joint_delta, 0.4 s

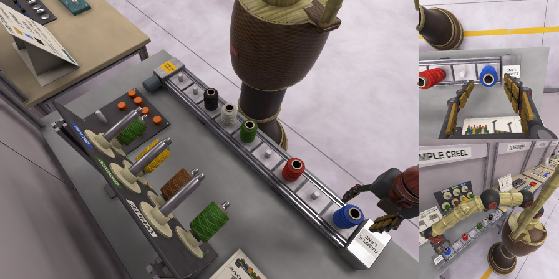R joints -77 51 23 55 0 51 60, 200 736 169, 1 0 -100, -30 95 -1, 77. Torso joints 440. Base. Camera 617 723 820, -19 -47 -86, -91 41 -2

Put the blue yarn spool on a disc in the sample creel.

R500537507483500472500500 B500500500
